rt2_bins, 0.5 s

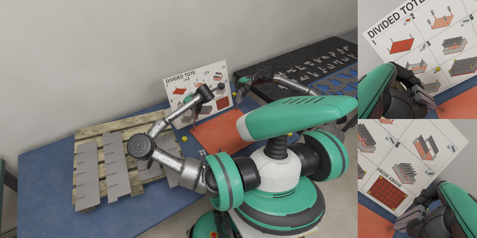R 610 -157 142, 5 1 -100, 96 29 5, 21, tips 15 27 124, 23 64 125, 7 63 125, -10 42 56, -22 42 51. L 514 157 175, 3 -11 -99, -95 -30 1, 22, tips 15 -28 124, 23 -64 125, 6 -65 125, -10 -43 56, -22 -42 51. Base. Camera -164 418 858, 67 -17 -72, -25 -97 -1

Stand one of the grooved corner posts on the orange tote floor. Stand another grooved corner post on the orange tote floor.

0 128 128 85 128 128 128 237 127 128 128 128 128 128 128 128 128 128 129 128 128 128 128 129 129 107 123 131 127 236 128 128 128 128 128 128 128 128 128 128 128 128 128 128 128 128 128 128
